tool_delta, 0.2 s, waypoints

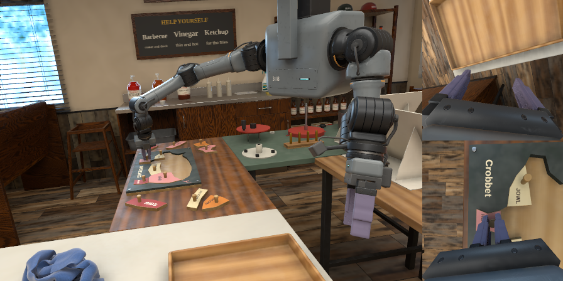R -358 434 1400, -12 93 36, 94 -1 34, 14. L 250 314 489, -22 93 -30, 29 35 89, 94. Base. Camera 487, -2 26 97, 100 7 0

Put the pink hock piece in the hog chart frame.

R499500504500500500486 L500500500 B500500500
